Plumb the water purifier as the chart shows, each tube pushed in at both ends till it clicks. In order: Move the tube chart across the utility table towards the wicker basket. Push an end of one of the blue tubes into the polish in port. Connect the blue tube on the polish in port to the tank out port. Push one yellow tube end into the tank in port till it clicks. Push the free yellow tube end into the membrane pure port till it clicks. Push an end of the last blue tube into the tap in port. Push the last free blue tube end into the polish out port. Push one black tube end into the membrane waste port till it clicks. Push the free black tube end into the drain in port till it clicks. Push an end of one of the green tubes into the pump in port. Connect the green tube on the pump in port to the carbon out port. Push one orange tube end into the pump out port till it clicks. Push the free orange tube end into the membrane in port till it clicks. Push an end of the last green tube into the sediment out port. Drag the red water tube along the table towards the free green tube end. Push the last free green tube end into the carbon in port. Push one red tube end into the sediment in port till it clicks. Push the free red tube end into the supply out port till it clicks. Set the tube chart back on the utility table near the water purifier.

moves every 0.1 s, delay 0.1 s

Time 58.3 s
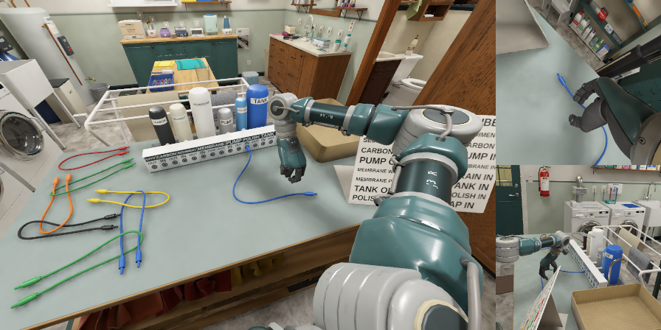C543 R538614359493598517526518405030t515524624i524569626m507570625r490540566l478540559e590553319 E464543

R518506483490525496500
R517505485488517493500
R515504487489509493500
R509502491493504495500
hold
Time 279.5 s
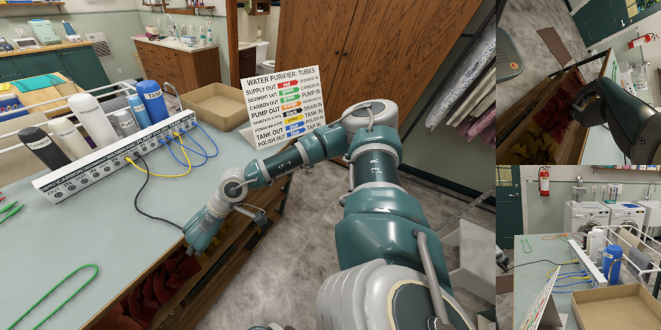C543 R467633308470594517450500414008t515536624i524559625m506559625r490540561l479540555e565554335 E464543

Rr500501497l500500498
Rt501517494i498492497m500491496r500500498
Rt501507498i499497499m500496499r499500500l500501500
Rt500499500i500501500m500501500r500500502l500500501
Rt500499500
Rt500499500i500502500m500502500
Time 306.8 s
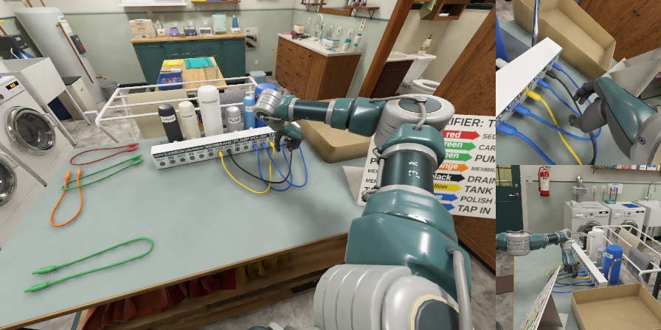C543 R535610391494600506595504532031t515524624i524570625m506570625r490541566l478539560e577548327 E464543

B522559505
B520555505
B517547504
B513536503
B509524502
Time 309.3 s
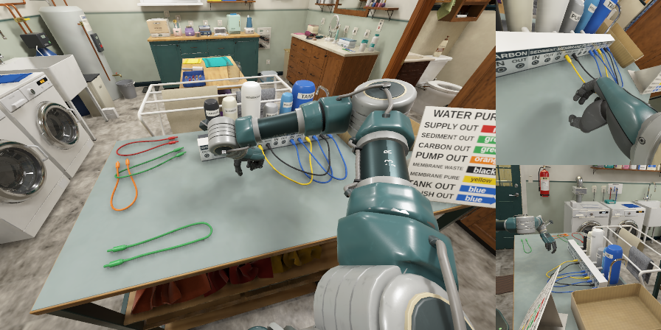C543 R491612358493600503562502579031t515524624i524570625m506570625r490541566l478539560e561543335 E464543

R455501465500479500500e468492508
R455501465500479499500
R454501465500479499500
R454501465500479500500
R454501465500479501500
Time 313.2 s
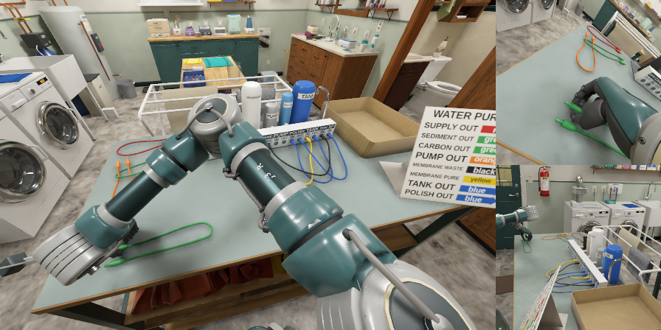C543 R414628303491600497469500595009t516536623i523560625m506560623r490540564l479539557e488549328 E464543

Rm499493498r500500497l501501497
Rt501513496r500500497
Ri498491498r500500497l500500498
Rt502514495i498491497r500500497l500500498
Rt502515495m500493498l500500498
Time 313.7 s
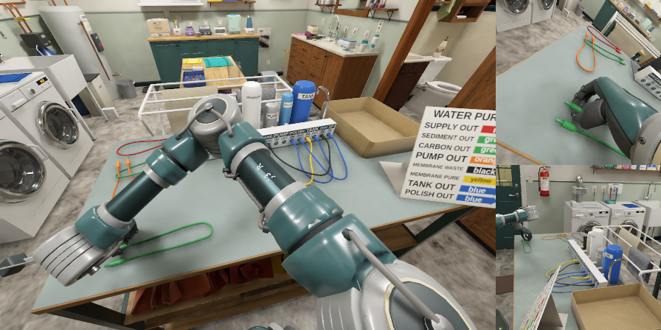C543 R414627303490599497469500595009t515535623i523559625m506560623r490540560l479540554e488549328 E464543

hold
R501494501i499491497r500501498l500501498
R501481504500501500500
R502469514500505500500
R506464526500512500500t501512496i499492497m500495498r500501499l500501499
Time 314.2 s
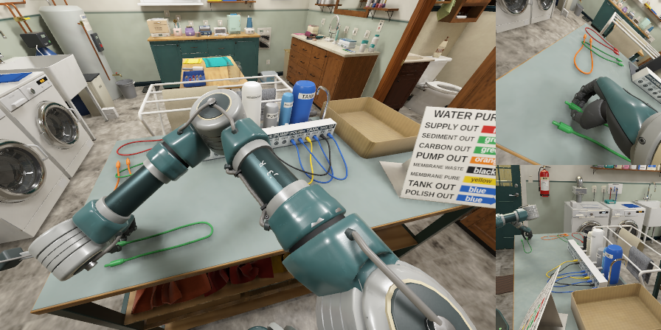C543 R415619307490599497474500597009t515535623i523559625m506559624r490541557l478541551e491545329 E464543

R511467537499518500500t501509497i499494498m500496499
R514473542499522500500r499502499
R519478544499525499500t501510497
R524481543500528499500
R529484540500529499500
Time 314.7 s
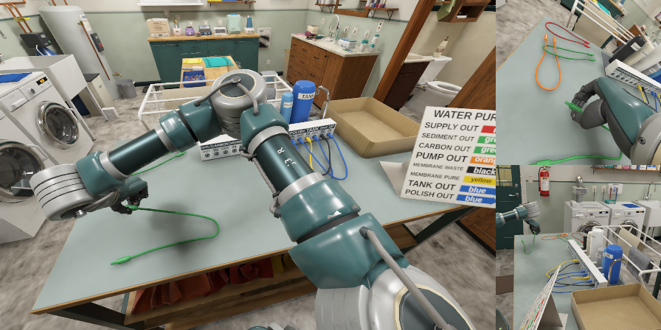C543 R424606330490600500517501598009t515535623i523559625m506559625r490542556l478542551e500539332 E464543

R533487537500529499500t501512497i499493498m500494498
R536489535500529500500t501511497m500495498
R538491533500530500500e519488503
R541493530499530500500e518480500
R542493528499530500500t501512496e520482500
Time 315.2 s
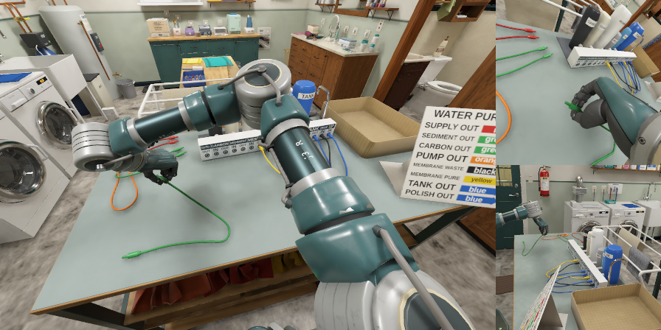C543 R444602348491600504565503576009t515535624i524558625m507559625r490542556l478542551e511534334 E464543

R545494526499529499500t501511497e523492503
R546496525499528499500e526499505
R547498524499526500500e527494503
R548499522500525500500e528494502
R549498519500521500500t502511496e532498502
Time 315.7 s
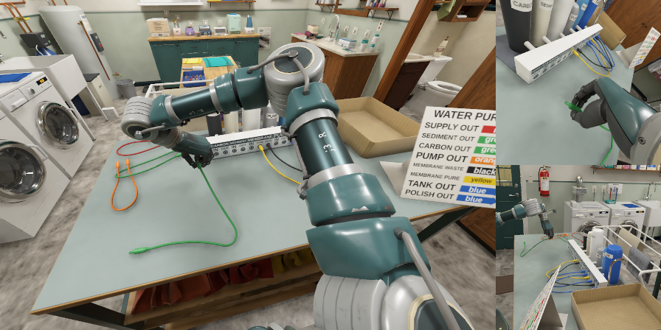C543 R469601361494600506593504536009t515534624i523558625m507559625r490542556l478542551e525530336 E464543

R550500518500515500500i499494498
R550502517500509499500
R550503517
R550505516
R550506515500500500500
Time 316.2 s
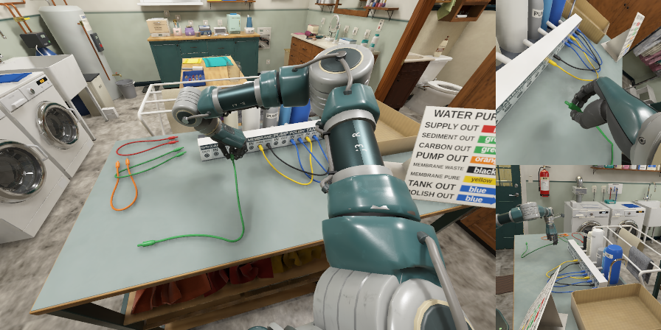C543 R495602371495600507597504526009t516534624i524558625m507559625r490542556l478542551e546532336 E464543

R551508515
R550509515
R550511514
R549512513
R549513513
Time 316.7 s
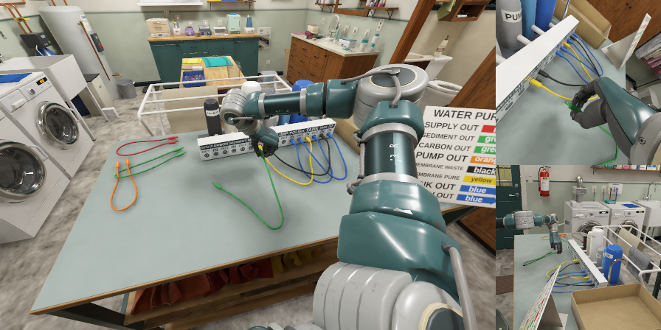C543 R519607379494600507597504525009t516534624i524558625m507559625r490542556l478542551e568539331 E464543

R549514513
R545514511e530523487
R536511508e524518488
R524507505
hold
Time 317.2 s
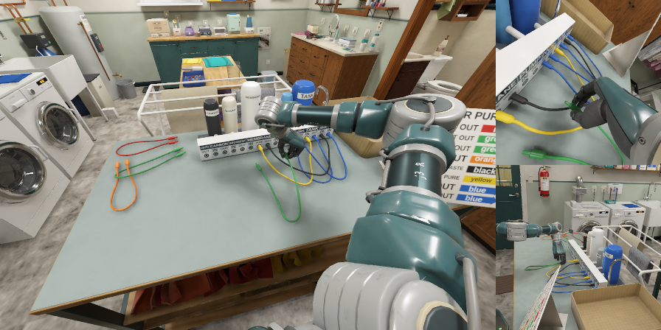C543 R539613385494600507597504525009t516535624i524558625m507559625r490542556l478542551e581548324 E464543

hold
R499499499
hold
hold
Rt501511497m499494497
hold
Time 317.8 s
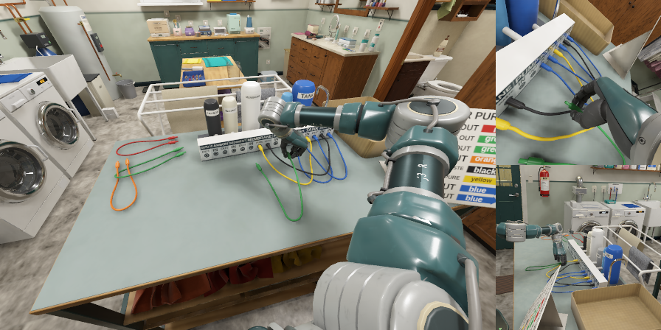C543 R540613385495600507597503525009t516534624i524558625m507559624r490542556l478542551e582548324 E464543

hold
hold
R496504511498498499500
R493510525497497499500
R490513533496496499500
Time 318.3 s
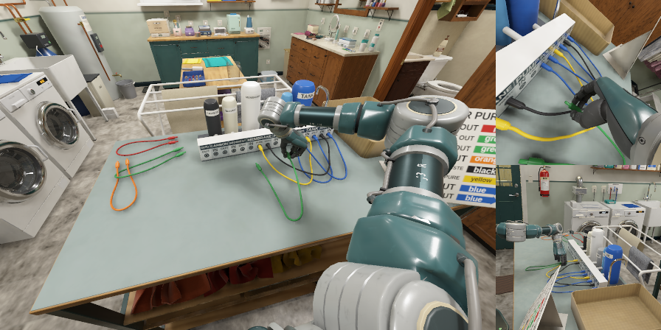C543 R538616390495600504596503527009t516534624i524558625m506558624r490542556l478542551e577547328 E464543

R490512533496496499500t501514496i499493498
R491509528498497499500t501516494i499492497m500494497
R493505522t501517494i498491497m500493497
R497502512
R499500503t500511496i499494498m499495498
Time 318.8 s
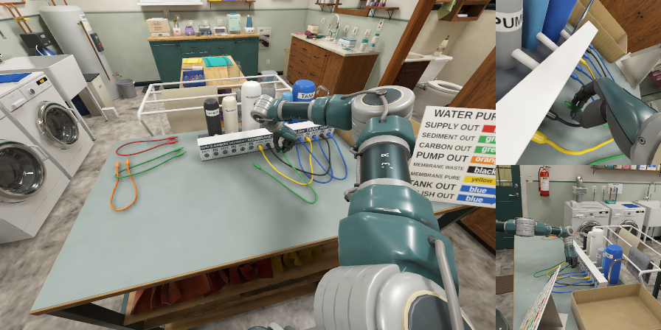C543 R534620403496600500595503531009t516535624i523558625m507559624r490542556l478542551e564547334 E464543

hold
hold
hold
hold
R499499504
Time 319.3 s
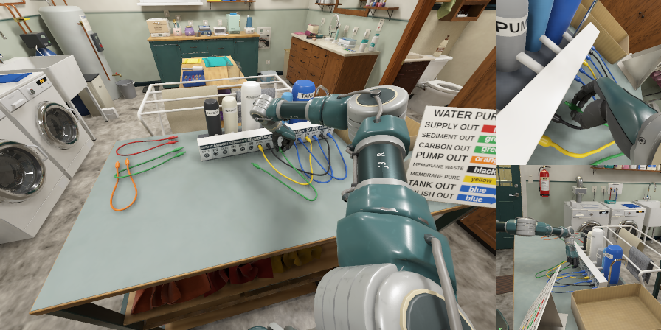C543 R534621404496600500595503531009t515534624i524558625m506559624r490542556l478542551e564547334 E464543

R497499508
R496499509499500500500
R497499507
R498499506
R499499504
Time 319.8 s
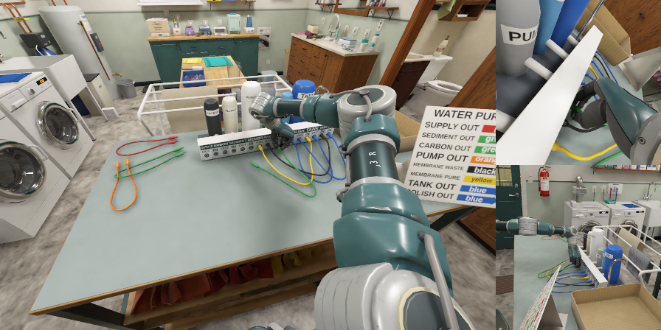C543 R533621408496600499595504531009t515534624i524558625m506559624r490542556l478542551e560548336 E464543

R499499502
hold
Rt502512496i499493497
Rt502514495i498492497m500494497
Rt502520493i498489496m500491496
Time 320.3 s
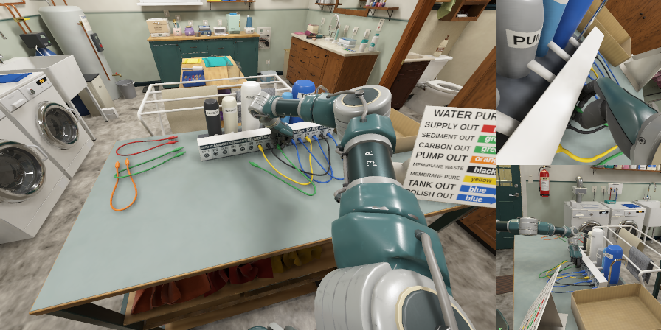C543 R533621409496600499595504531009t515535624i523558625m506559624r490542556l478542551e559548336 E464543

Rt504529487i497484494m499486493
R499498499501501500500t504530486i497484493m499486493
R499498501501502500500t504531485i497483493m499485493e497506502
R499498502501503500500t504528488i498484494m500487494e496510503
R498499504501505500500t504531485i498482493m501486493
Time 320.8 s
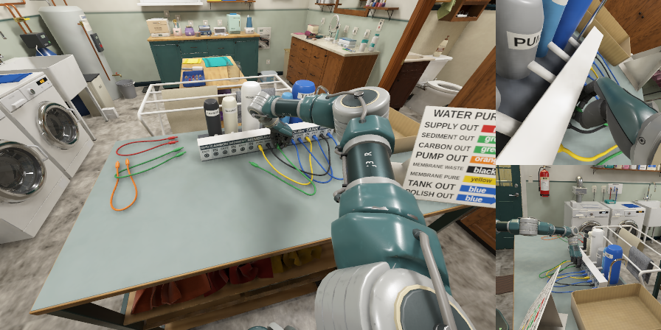C543 R532621410496600500596504528008t515535624i523558625m504558624r490542556l478542551e558549337 E464543

R497498505501505500500
R496498505501503500500i497484493
Rt506532485
R498498501
hold
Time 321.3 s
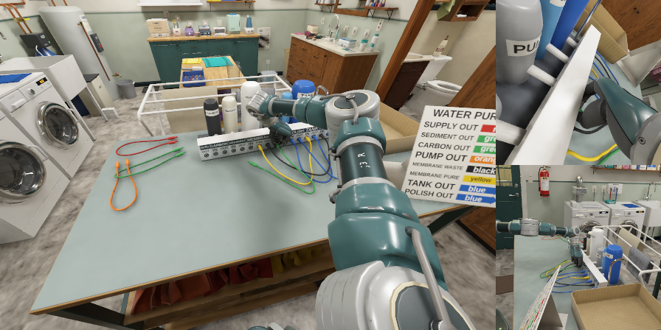C543 R532621411497600500597503524007t514535624i522557625m508558624r490542556l478542551e555550338 E464543

R498498500500500501500t505524490i499487495m498489495
R499498499t501509497i500496498m499496498
R499498498t500499500i500501500m500501500
R499498497501500500500t500499500i499501500m501501500
R500498497501501500500t500498500i499501500m501501500
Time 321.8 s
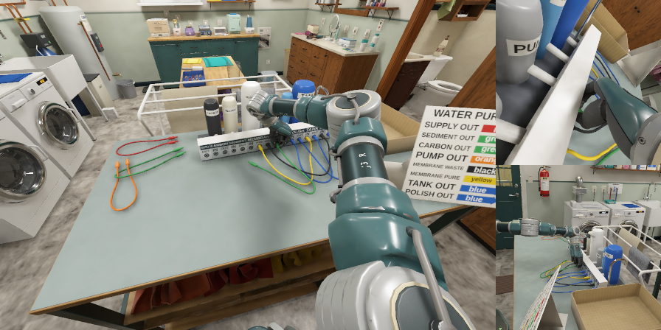C543 R532621410496600500597504524011t514533624i523560626m508560625r490542556l478542551e556550337 E464543

R500499497t500498500i499501500m500502500
R500499496502502500500t500495500i500505500m500505500r500499501l500499501
R501500491505508499500t500496500i501505499m499504500r501497503
R503500485508514499500t501498500r500498506l501498505
R503501483509517499500i501501500l501499503
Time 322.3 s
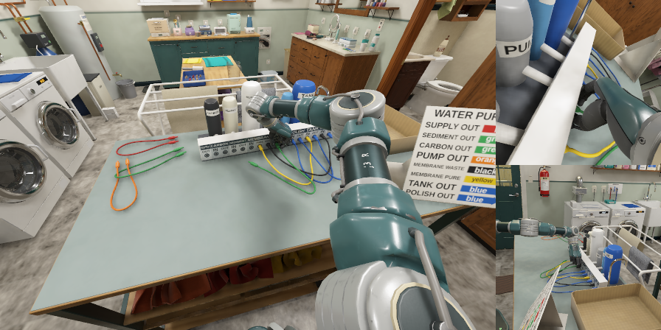C543 R533621407498600509599501510021t514529624i523565625m507565625r490540560l478540554e559550336 E464543

R503500484509516499500m499500501l501499506
R501500490505510499500r500500502
Rr500500502l500499504
Rr500500502
R500499498500500500500t500501501i500497500m500497500r500500503
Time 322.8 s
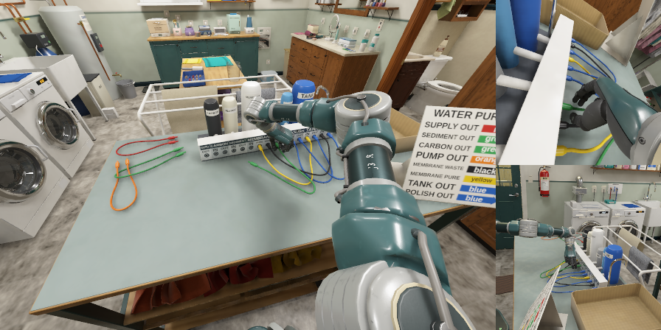C543 R533621404500599516600500498021t515529624i524565625m506565626r490540564l478539559e560550336 E464543

R500499498t500504501i500495500m500494500
Rt500504500i500495500
Rt500506500i500494500m500494500
Rt500505500i500494500m500494500
Rt500505500i500494500m500494500
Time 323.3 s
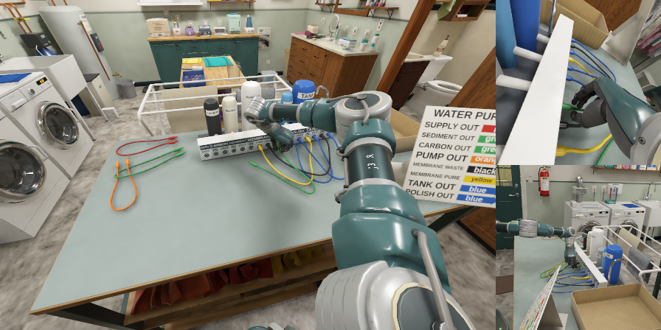C543 R534621404500599516600500498007t515535625i524556626m506557626r490540566l478539560e560550336 E464543

Rt500505500i500494500m500493499
Rt500506500i500494500m500492499
Rt500508499i500495499m500492498
Rt500512497i498494498m499492497
Rt502526490i496487495m498485492r500500497l501501498
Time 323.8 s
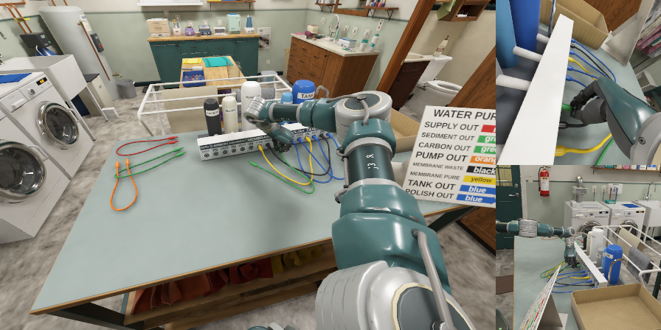C543 R533621404500599516600500498003t516535626i525552626m507555628r490540566l478539560e560550336 E464543

Rt504538482i494481492m497480488
Rt504540480i494480491m497478487r500500497l501501497
Rt504539481m497479488r500500497
R499500500t503534485i495484493m497482490r500500497l500500498
R500500500t502529488i496487494m498485491r500500497l500500498
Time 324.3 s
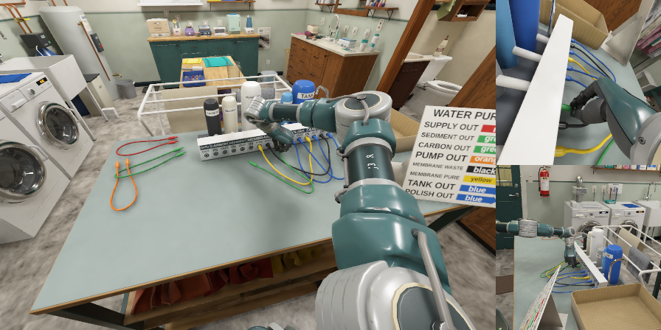C543 R533621404500599516600500498001t515536626i522552626m506552627r490540561l479540556e560550336 E464543

R501500500t502523492i498489496m498488494l500500498
R502500500t502518494i500491497m501490495r500501499
Rt503514496i498494498m503492496
R500499500r500501501l500500501
Rr500500502l500500502
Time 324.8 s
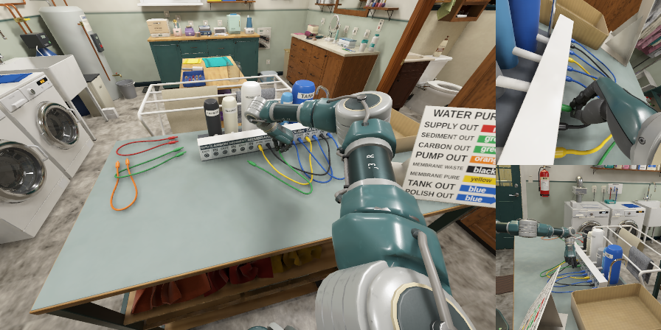C543 R534621405500599515600500498002t515535626i525550626m506553627r490541560l478540555e560550336 E464543

hold
hold
R498500504501504500500r500500501e490499504
R496500507502507500500e485499505
R494500509502508501500m500491496
R494500510502508501500
